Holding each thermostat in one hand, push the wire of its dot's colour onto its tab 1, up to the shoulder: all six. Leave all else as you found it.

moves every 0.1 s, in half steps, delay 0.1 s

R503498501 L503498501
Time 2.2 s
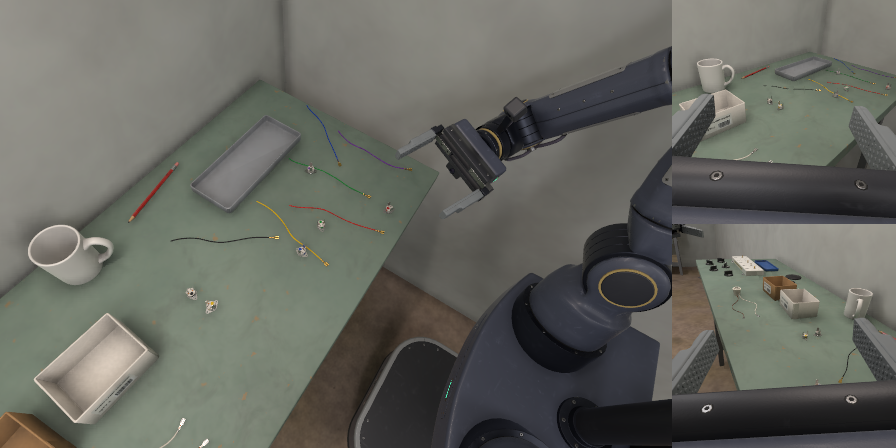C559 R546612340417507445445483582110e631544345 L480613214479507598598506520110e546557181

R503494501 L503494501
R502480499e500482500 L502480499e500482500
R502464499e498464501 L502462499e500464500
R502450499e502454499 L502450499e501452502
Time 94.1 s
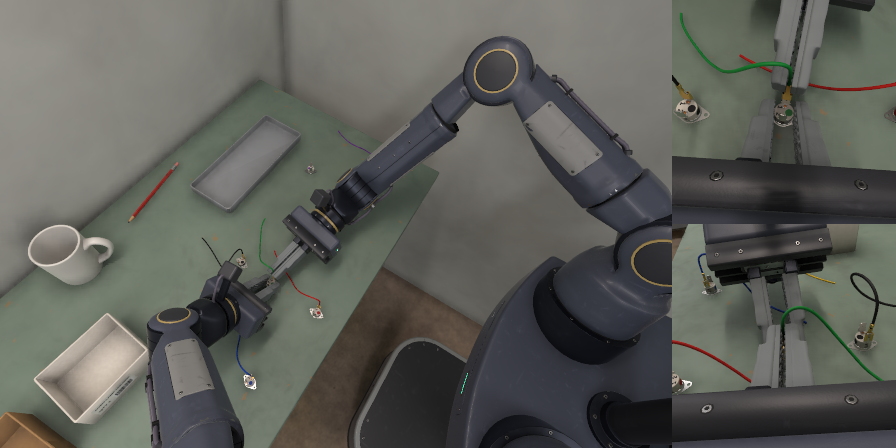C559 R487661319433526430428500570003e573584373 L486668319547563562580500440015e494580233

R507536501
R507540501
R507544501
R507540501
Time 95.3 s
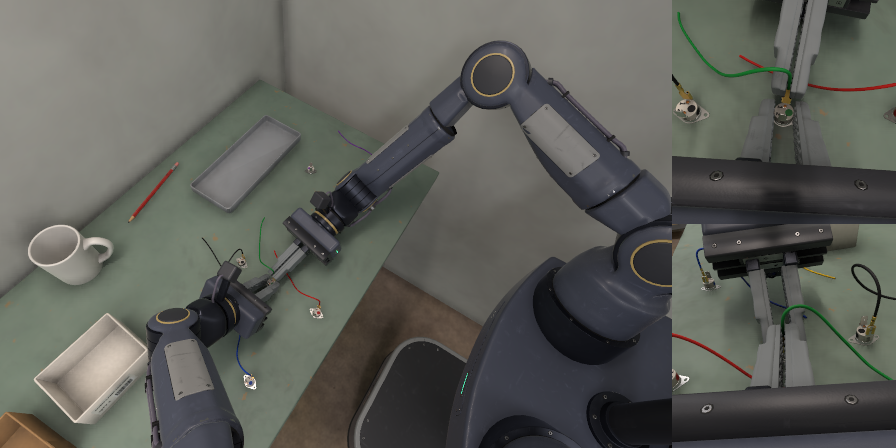C559 R487662319433527431428501570002e573585373 L486668319547563562580499440015e494581233

R502488499
R502490499497500503500
L503504497
hold
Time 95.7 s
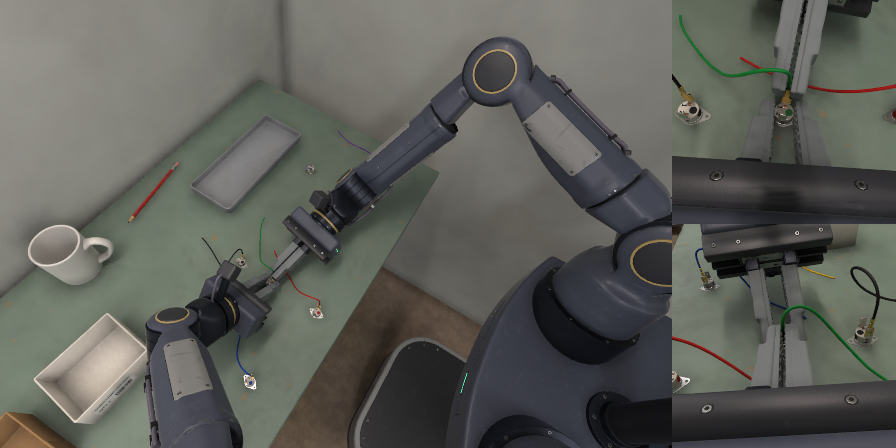C559 R487662320433528431428501570002e573584373 L486667319547563562580499440015e494580233

R502494499
hold
R502498499
R502502499498500501512 L504508498498500501510
L504506498498500501508
R503500501
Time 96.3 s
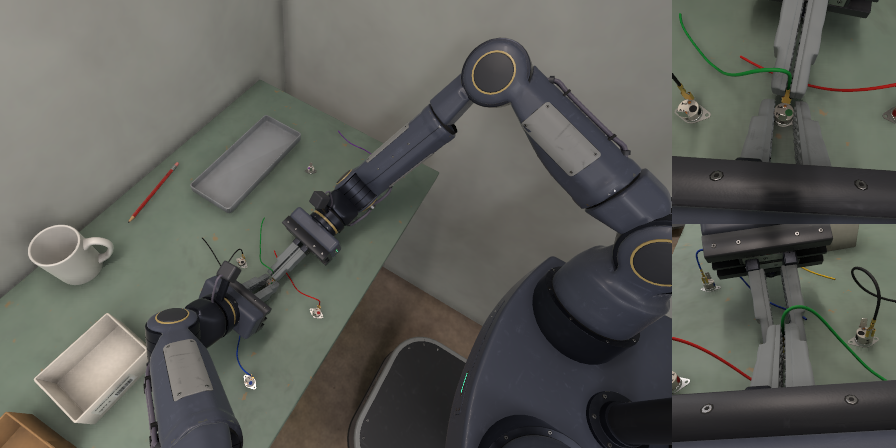C559 R487662319433527431428501570002e573584373 L486667319547563562580499440015e494580233

hold
R503502501 L503500501
hold
hold
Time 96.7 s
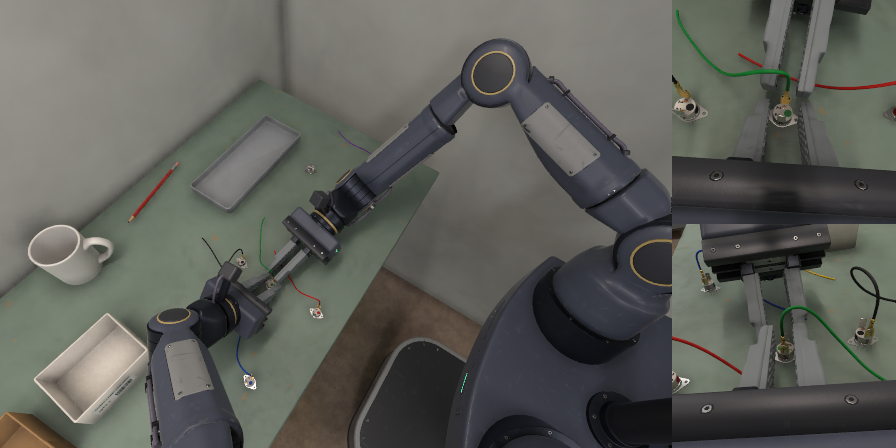C559 R487662319433527431428501570014e573585373 L486668319547563562580499440023e494580233

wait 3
L503498501
hold
hold
L503500501
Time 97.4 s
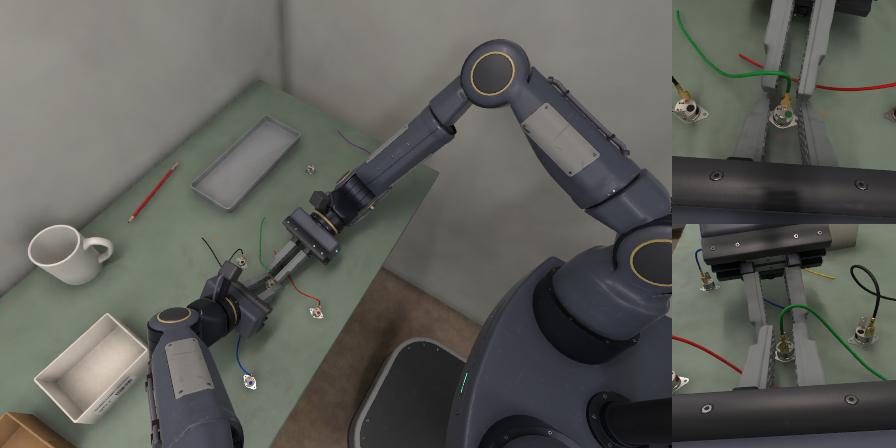C559 R487662319433527431428501570014e573585373 L486668319547563562580499440023e494580233

hold
hold
R519492518 L484490474
R536482536 L467478451499502503500
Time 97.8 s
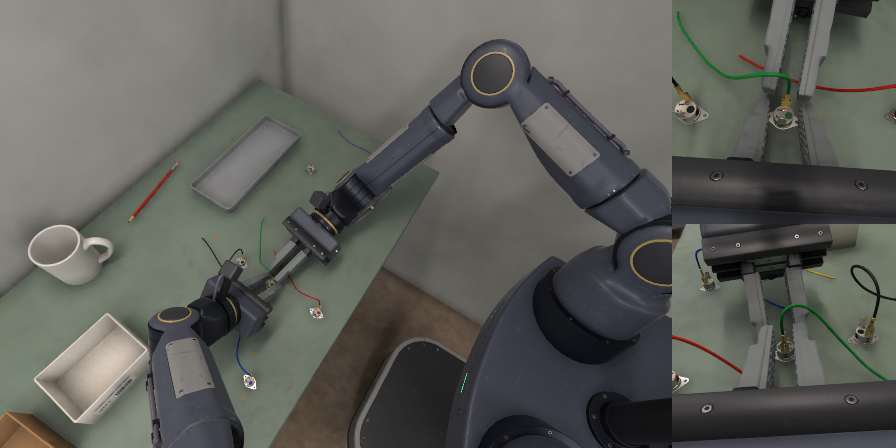C559 R487662320433527431428501570014e573585373 L486668319547563562580499440023e494580234

R555470552504504498500 L460460450496512506500
R562464558506508495500 L468450468490526511500
R553470553514520487500 L485458496484540518500
R545478545522530477510 L499468516483552525507
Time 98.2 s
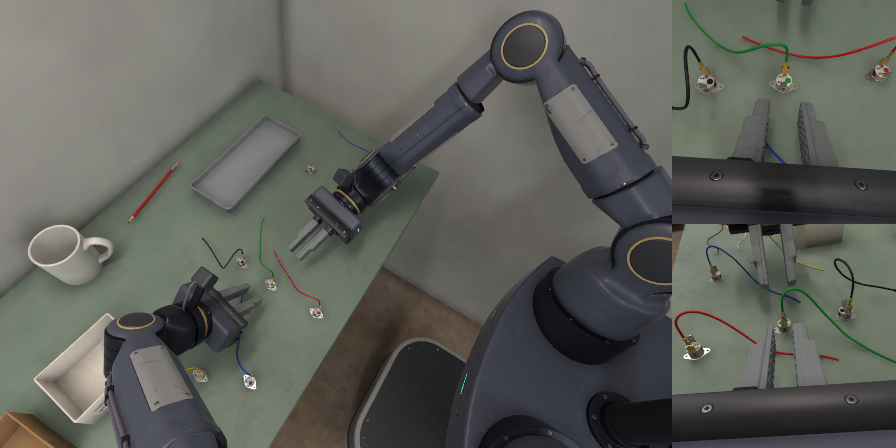C559 R498656331431531435432500573014e582576378 L478660310550569553572501431023e495576232

R543486535528536470500e545410477 L508474532483558530500
R543488535530536469500e539414469 L510476542486558533500
R550492541527534468500 L515476552492556535500
R557494547524532467500 L518476562498552534500
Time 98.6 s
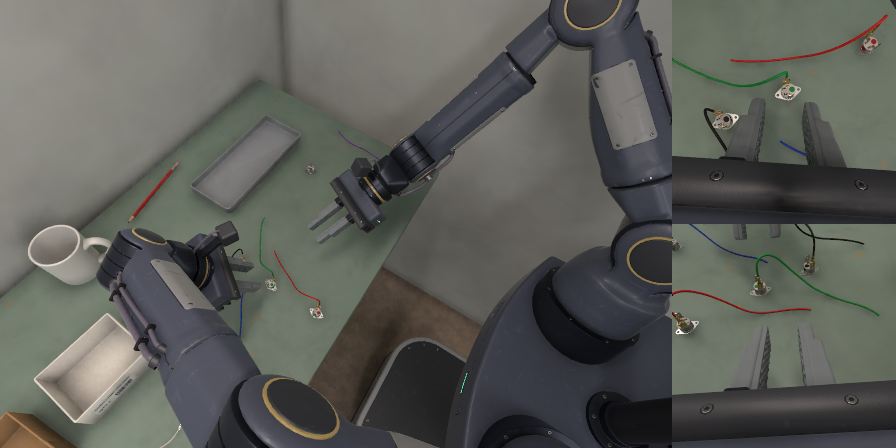C559 R507653339427557463453497588025e593558375 L479655317549584524537504407030e499573249

R564498552522532466500 L521478570500552533500
R569498559521532464500 L523480575502554534500
R572498566517532461500 L525484583504554533500
R575500571514532458500e541476492 L527488587508554532500
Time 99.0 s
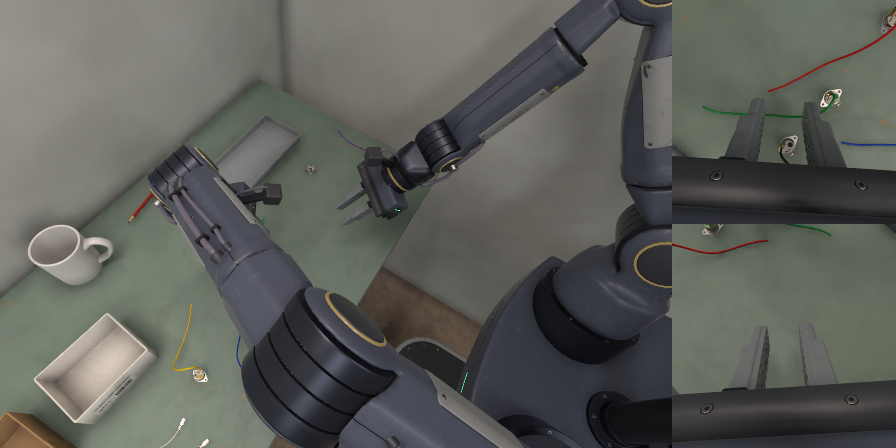C559 R521653351439578489473492596024e598542364 L484650333532594508496510401030e507571265

R575506578510532456500e542494514 L529492588510554531500
R578506579507530453500 L531496591510556531500
R579508585502528453500 L531500591509556529500
R577508586497526451500 L532504593511558528500
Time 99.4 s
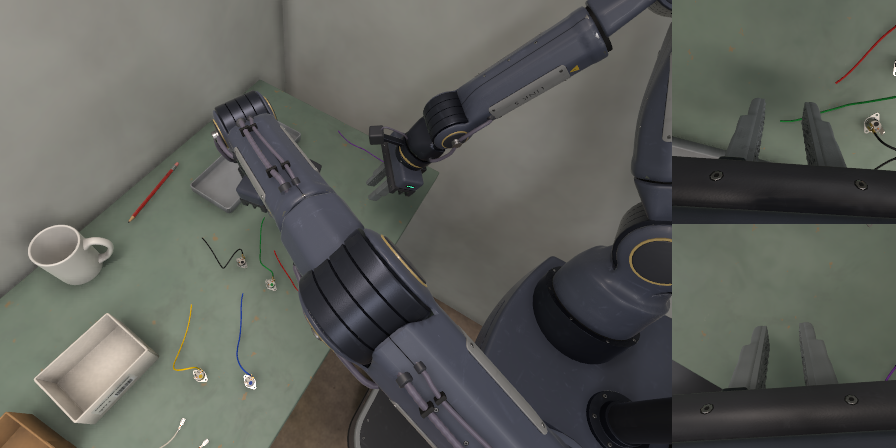C559 R537654368467594505492492599024e608539365 L490649352513599504455510411030e516573280

R576512584492522449500 L531508591513558527500
R572514581490520450500 L529512588513556525500
R566518577490518450500 L529516583514556522500
R558520570492516449500 L530520581519558522500
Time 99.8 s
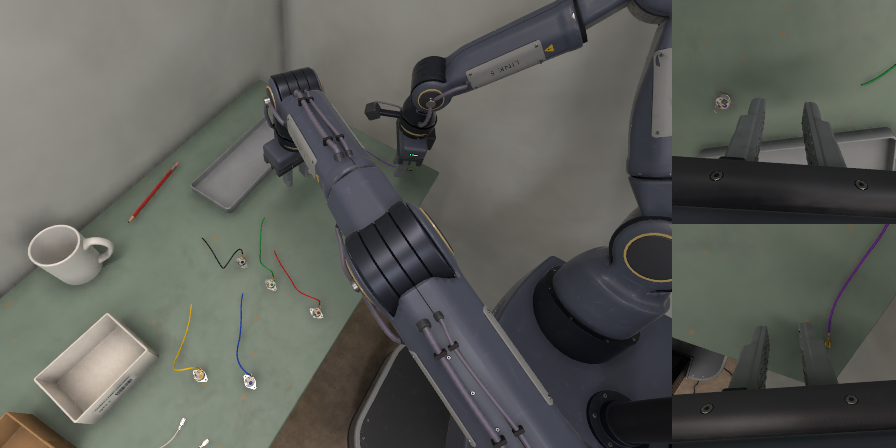C559 R553657386503600502506498600024e609545371 L496651372498599511421505438030e527580292

R544526552494510459500 L529526573522558519500
R528526533497506470500 L524528562522554514500
R515518517499504483500 L517532547522546510500
R504506505 L512530532518532505500
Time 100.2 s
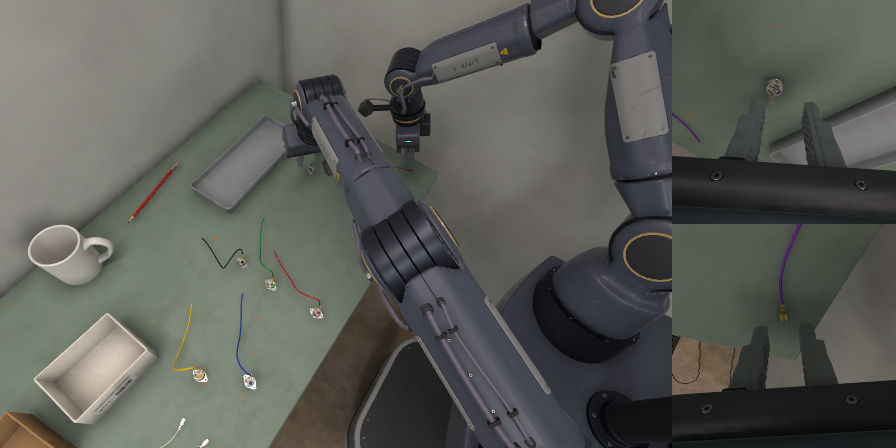C559 R561662396530595496513500599024e601555377 L502657387493596527403500476030e532587298

L507522515510518502500
hold
L500498496
hold
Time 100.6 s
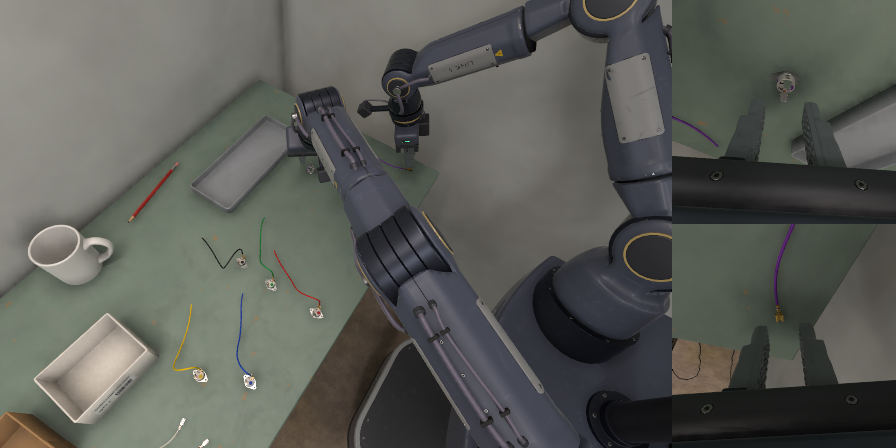C559 R561662396531595495514500599024e600556377 L503661391495594534401500487030e531591298

hold
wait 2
L502498495
R500498496 L501498493
hold
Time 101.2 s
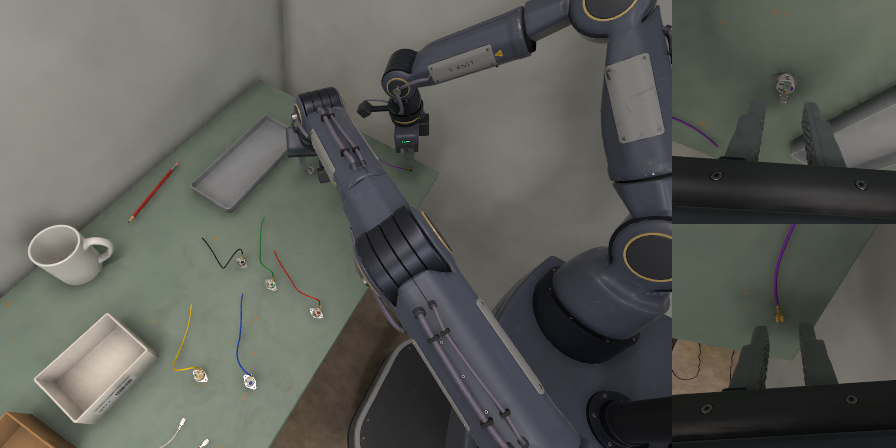C559 R561662396531595496514500599024e600556377 L503661391495594534401500487030e531590298

hold
hold
R500510496500498500491 L501510497502498499497
R501522493500496500500 L501522497
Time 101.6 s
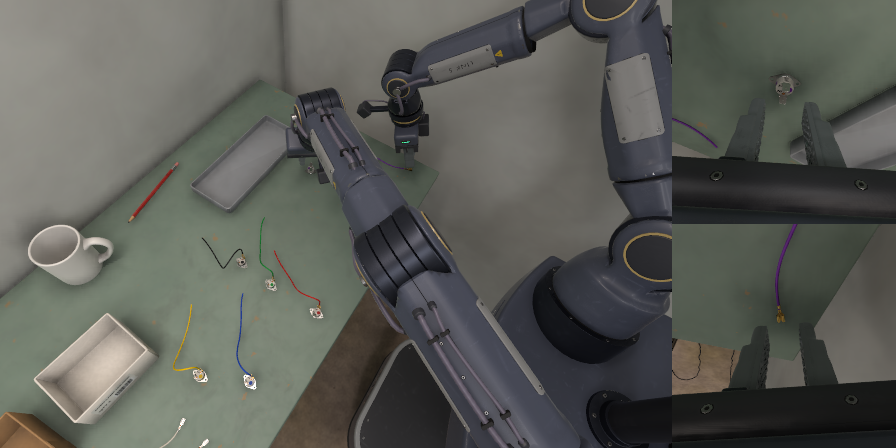C559 R561662396531595496514500599024e600556377 L503661390495594534401500487030e530590297

R503528492500496500500 L501530497500498500500
R503526497 L501526497
R501520497 L503518497
R501512497 L501512497
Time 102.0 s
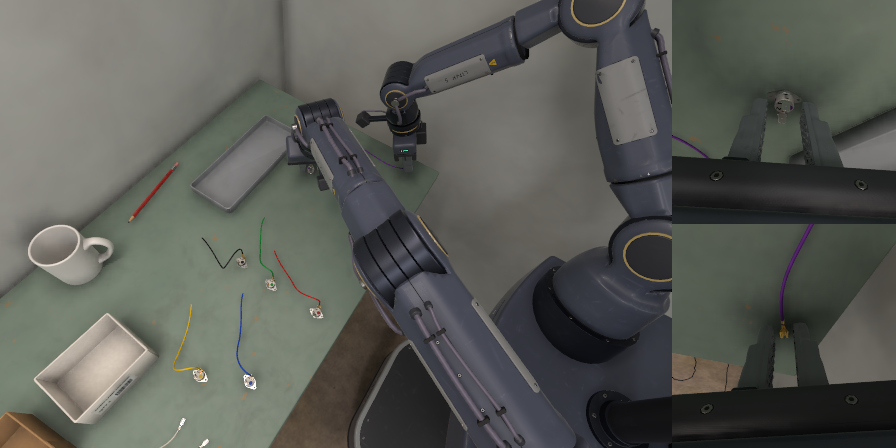C559 R561668395531595496511500599015e599559378 L503667390495594534401500485027e531593298

R501504497
hold
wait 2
R501500497500500500485 L500498496500500500473
hold
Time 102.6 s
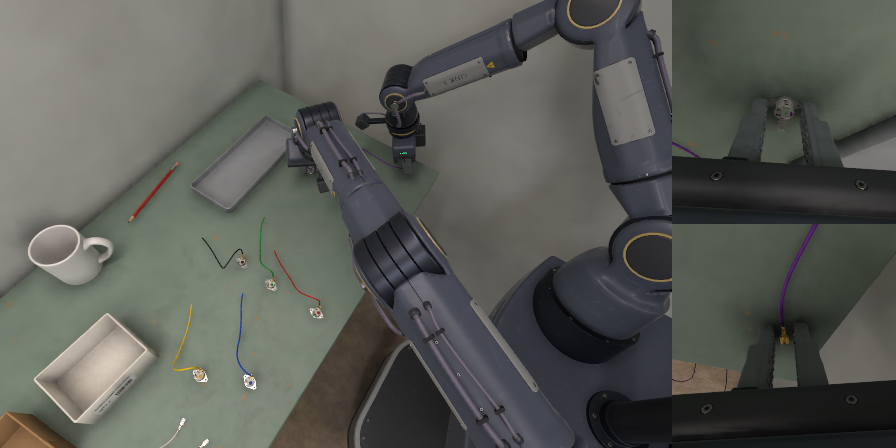C559 R561669395531595496511500599015e598560379 L503669391495594534401500485027e531595298

hold
hold
hold
hold
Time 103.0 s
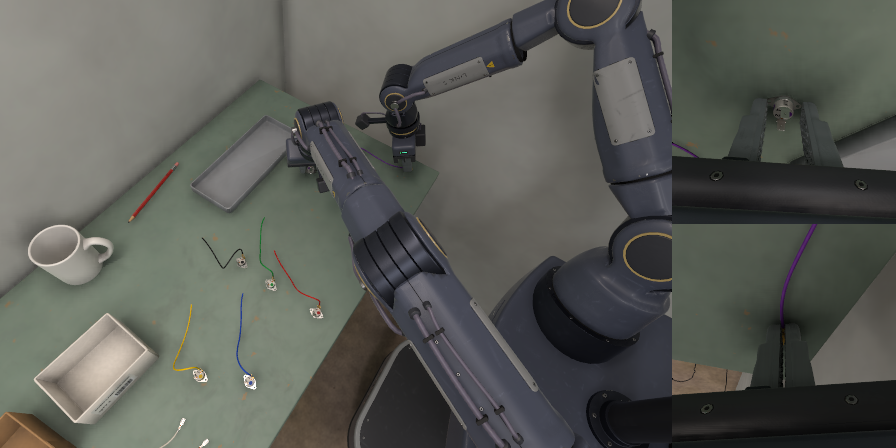C559 R561669395530595496511500599002e598560379 L502669390495594534401500485027e531595298

hold
hold
hold
hold
R501496497 L503494497
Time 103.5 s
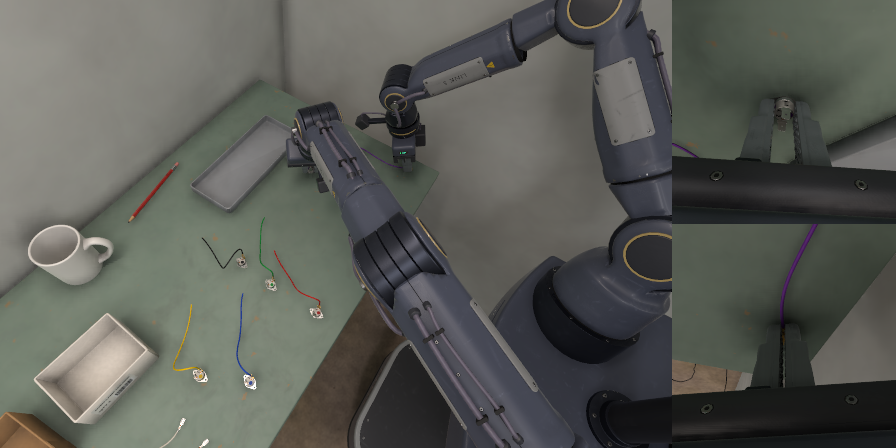C559 R561669395531595496511500599002e598560379 L502669390495594534401500485015e531595298

R499478494501500502500 L504478494501494502500
R495458489502500508500 L505462491501488502500
R491460484505498526500 L504466489500470500500
R489472485509496544500 L504480489500452500500e512476503
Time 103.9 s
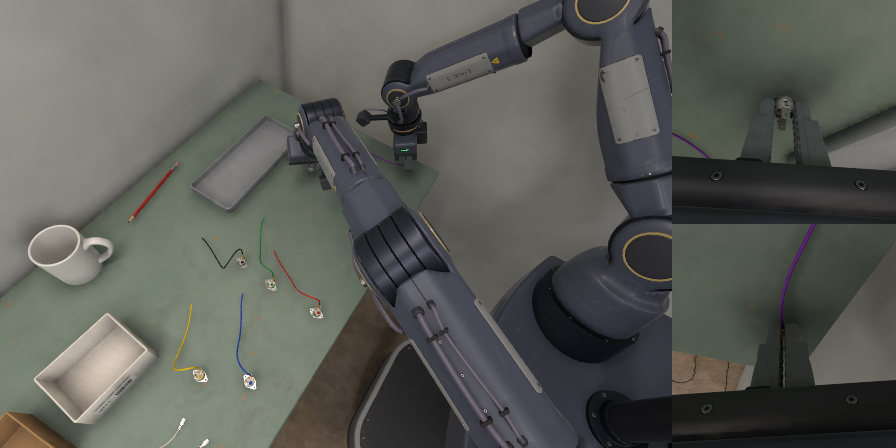C559 R561665394528596497511500599002e600557377 L503665390493594534402499481015e530590298

R490484487512494556500 L504490489498440501500
R489488485514492560500e569452477 L504492489496436502500
R487490482516490559500e555460477 L503494488496434502500
R485490481517490552500 L505494487496436502500
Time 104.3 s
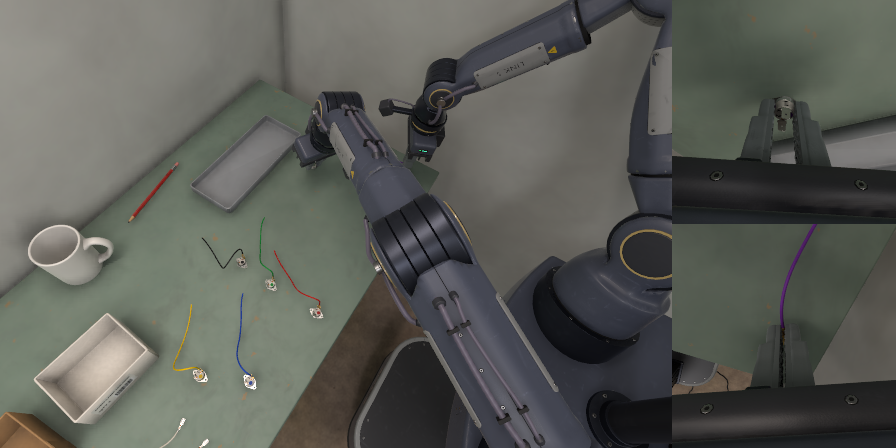C559 R558662392492599506508495600002e615546373 L503662388480594527417499444015e535585300

R484490479515488548500 L507496481494438501500
R484492479514486544500 L508496479494438501500
R485492476511484543500 L510498473494438501500
R484490474511482543500 L513498470496438500500
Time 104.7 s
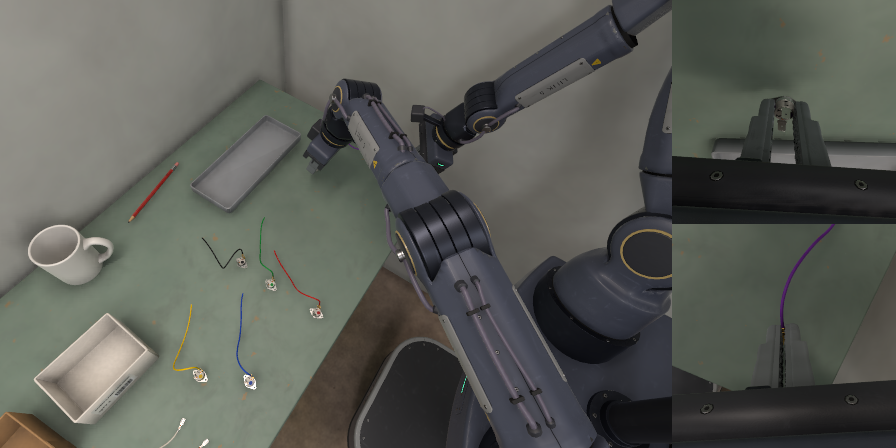C559 R555660388457589514503486599002e618540368 L504661385471595511451495413015e543591304

R484490474509478544500 L516500462497438499500
R480490472505474548500 L520500458497438499500
R481492467498468547500 L522500452497438499500
R479490463490464544500 L525502444499438498500
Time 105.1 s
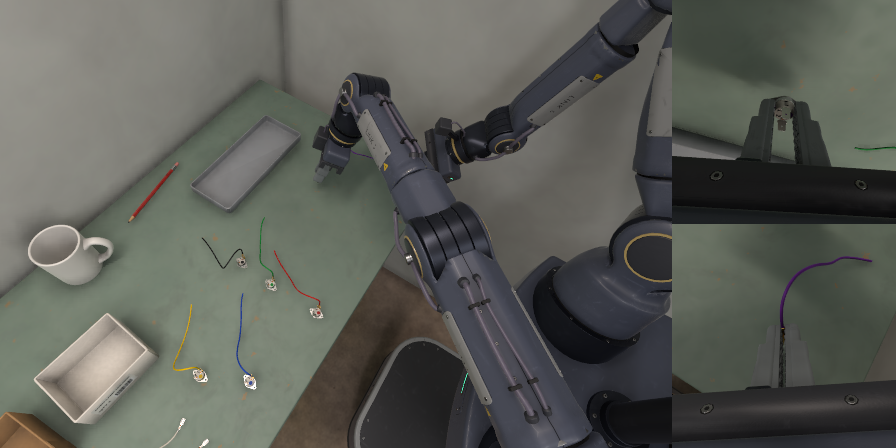C559 R552659383429570510493479597002e613542369 L507661379470595495495493400015e548600307

R479488463482462537500 L526500437503442501500
R483490464478462528500 L530502431505446502500
R482492462474460521500 L535504427506448504500
R481492458470454516500 L540506415505444506500
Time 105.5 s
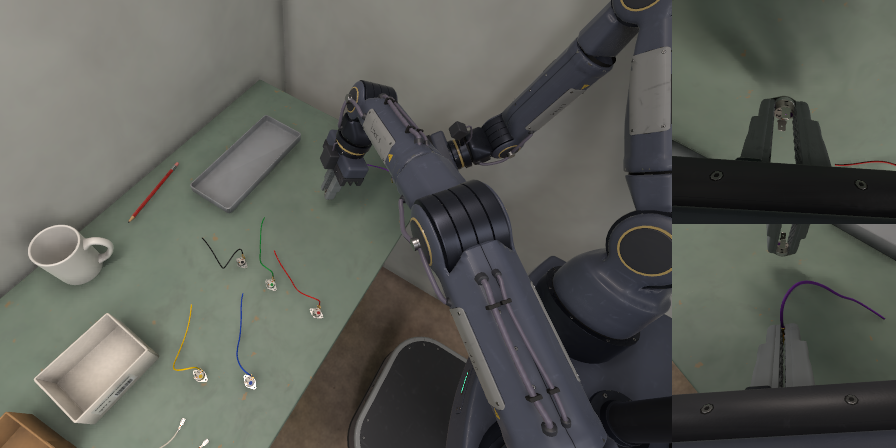C559 R547657376414547482472485595002e615553379 L513662367474595484537495407015e546582304

R477494455473452513500 L540512415505448506500
R475500454478454510500 L531516433502458504500
R469506457486464508500 L519520456501470502500
R468510464494482505500 L512522477500484500500e494506501
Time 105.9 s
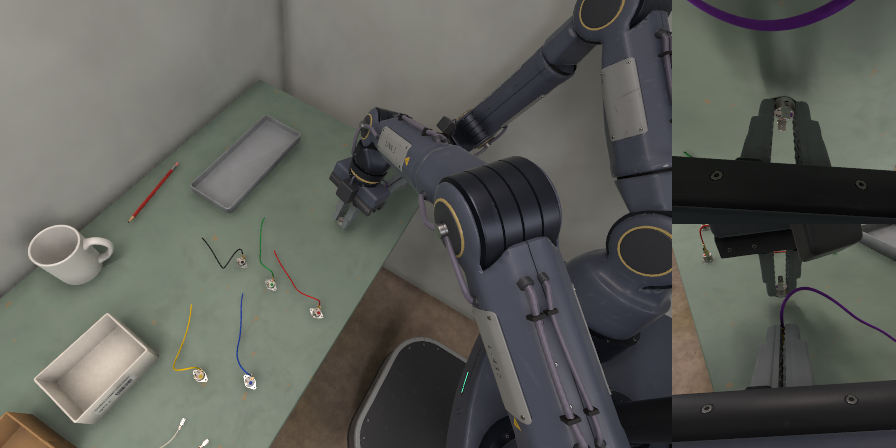C559 R543656367422532446443499582002e609563384 L520665351477595479567500426015e547567299

R474508472 L506518489500492500511
L502510495
R497498495502500499500
hold
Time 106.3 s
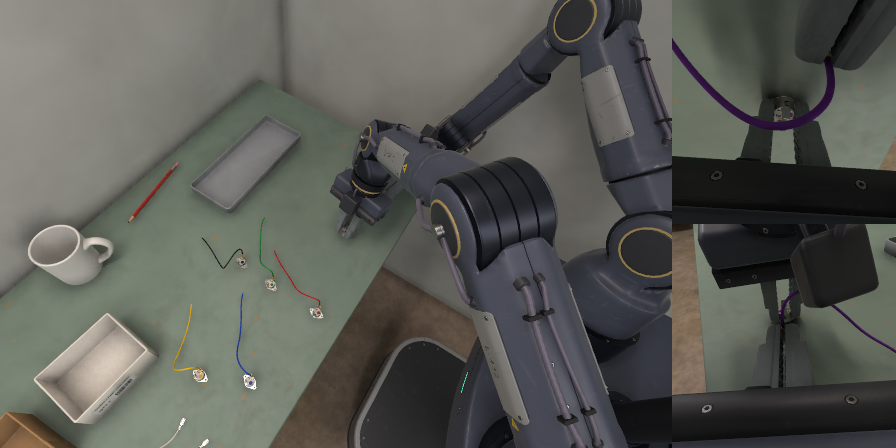C559 R537658362426528439436500577002e604567385 L522669348478595476574500432020e546568299

L501498497
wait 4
L499498498
hold
hold
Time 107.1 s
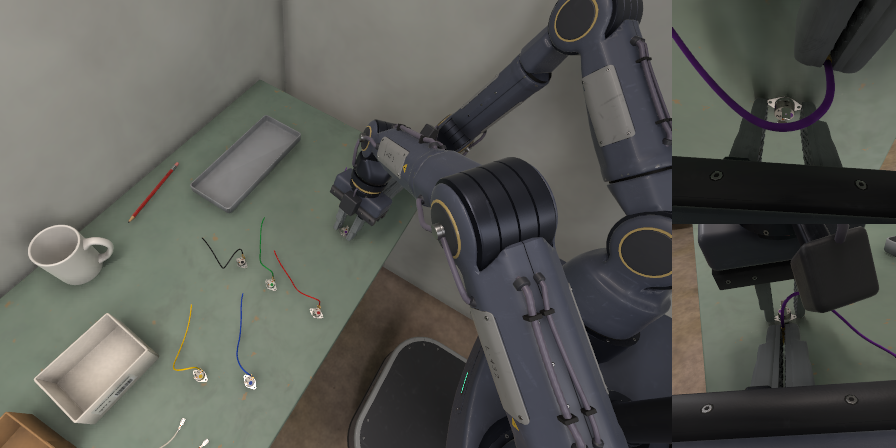C559 R537658362426529439436500577002e604567385 L522669349478595477573500432026e546568299

hold
L502498499517500484500
L503498501535500466500
R493500490 L501496497551500452500
R483502482 L504496498562500443500
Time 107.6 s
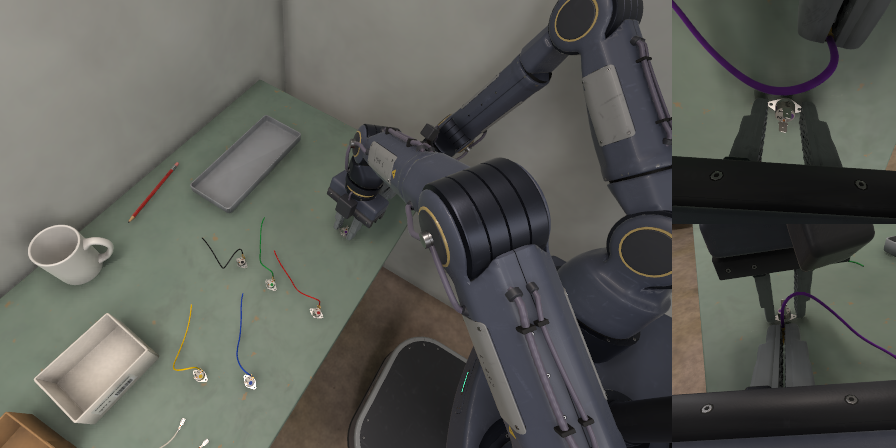C559 R537658362426529439436500577002e604567385 L522669349489599488573499432026e540564294

R471504471498500501500 L504496498567500441500
R462506465 L502494499567500441500e345568360
R458508462499500503500 L502494499562500443500
R458506462 L499492498555498448500
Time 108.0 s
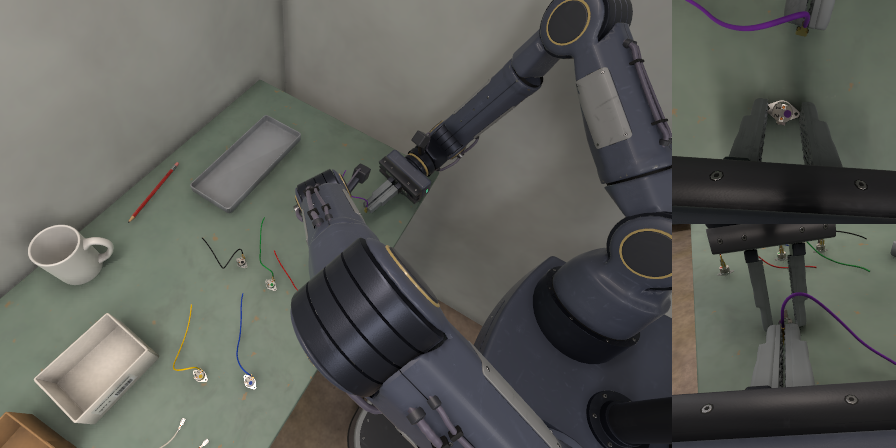C559 R532659357426528438436500577002e600569384 L523669349529590531573500432026e511567269

R468506468 L499494498542498463500
R479502479 L499496498529500476474
R491500489
L502498499505500496500
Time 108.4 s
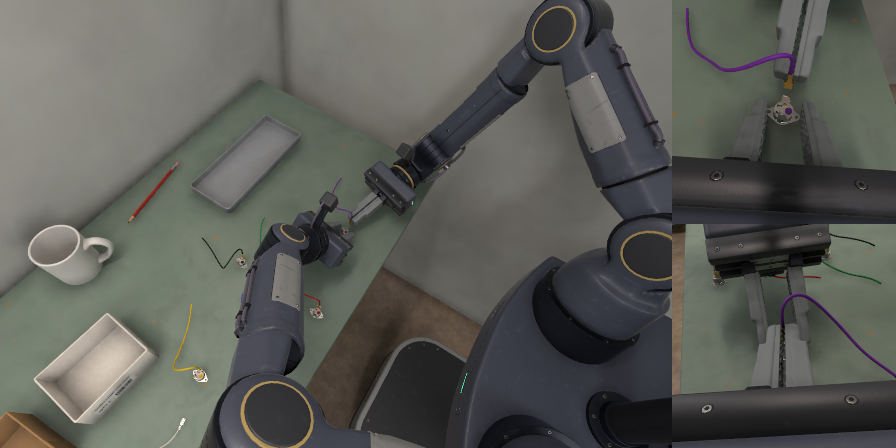C559 R524660351426527438436500577002e596571384 L522668349551565556573500432026e495588250

hold
hold
hold
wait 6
R502502499501500497500
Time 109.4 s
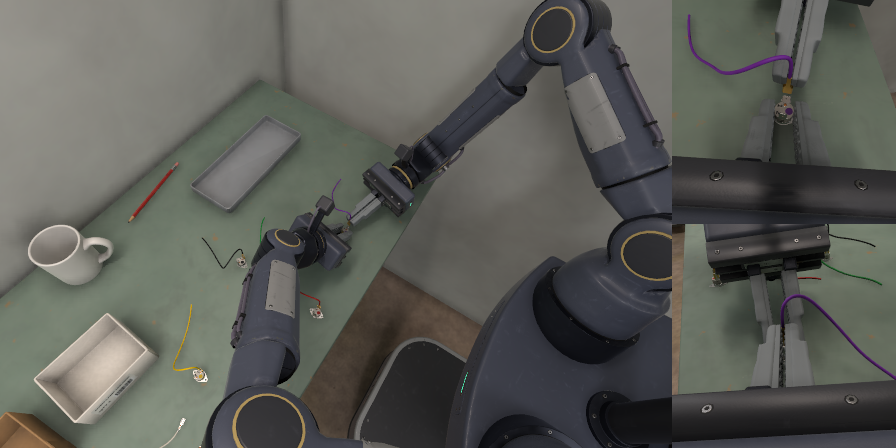C559 R524660351426527438436500577002e596571384 L522668349553563557573500432015e494590249

R501504497502500495500
R501504497e489498494
R501506497
R502508499
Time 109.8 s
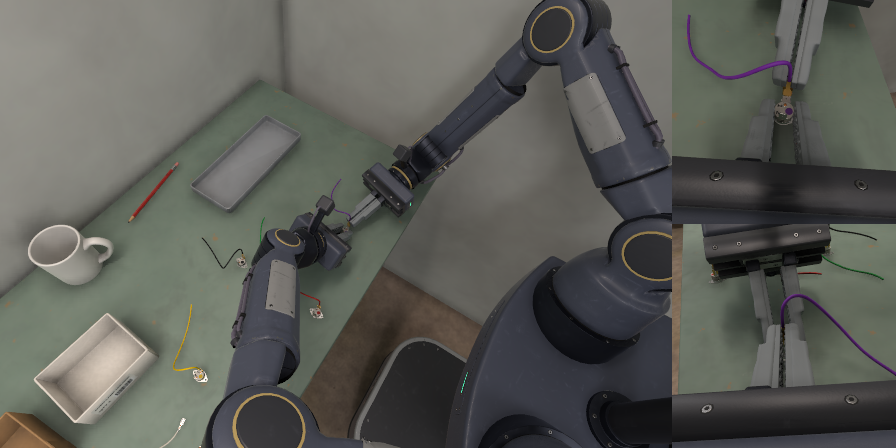C559 R524661350427529438436501577002e595571383 L522668349553563557573500432015e494590249

R502508499
hold
hold
R502502499
R502500499501500497511
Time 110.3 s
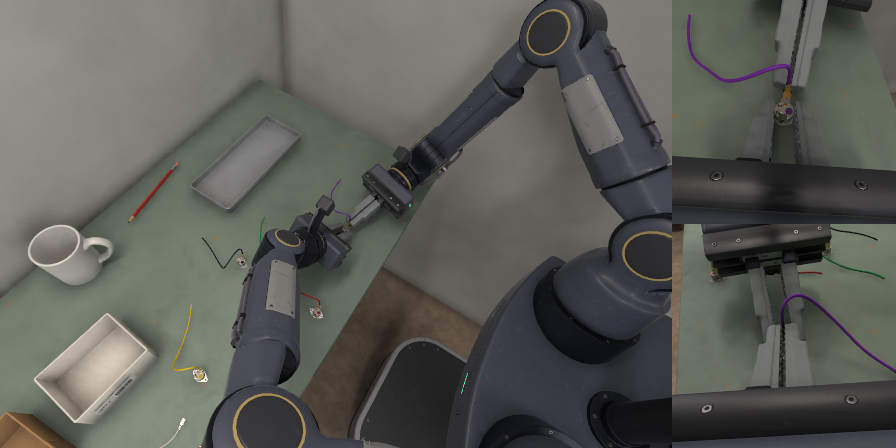C559 R524662350427528438436501577002e594572383 L522668349553563557573500432015e494590249

hold
hold
hold
R502498499
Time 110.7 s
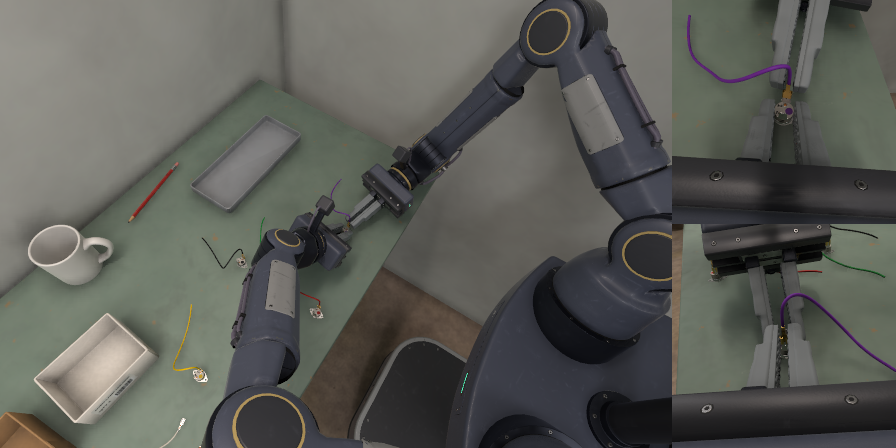C559 R524662351427529438436501577013e594572383 L522668349553563557573500432015e494590249

hold
hold
R500494496
R497488495
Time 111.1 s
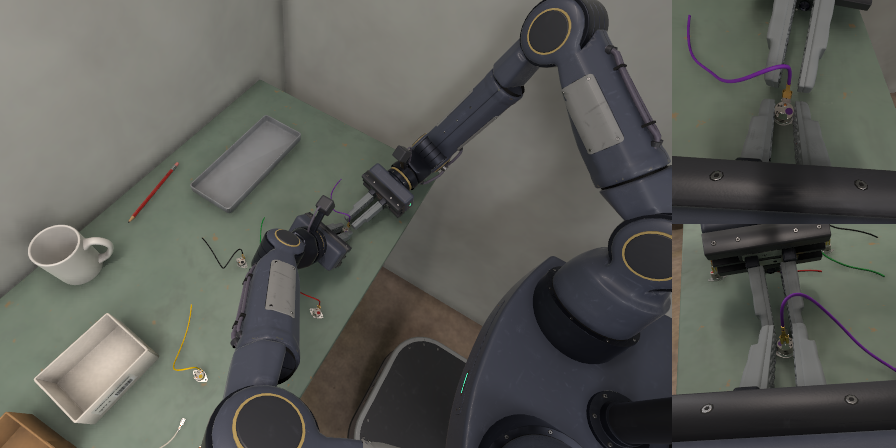C559 R524662351427530438436501577013e594571383 L522668349553563557573500432015e494590249

R495488494
R496492495
hold
hold
